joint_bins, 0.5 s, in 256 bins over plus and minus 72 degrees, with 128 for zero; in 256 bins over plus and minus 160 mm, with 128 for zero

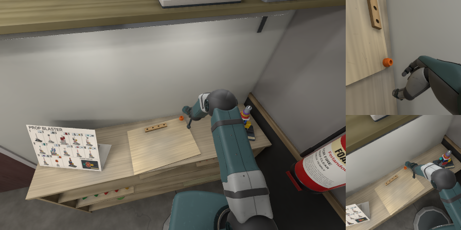R joints -18 66 86 -19 -45, 703 191 89, 41 -32 -86, 61 79 0, 29, tips 15 16 124, 15 77 125, 6 44 74. Torso joints 781. Base. Head 11 51. Camera 15 188 927, 61 12 -78, 19 -98 0

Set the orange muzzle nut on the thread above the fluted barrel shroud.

120 138 115 127 119 77 128 128 128 128 128 128 128 128 128 128 128 128 128 128 128
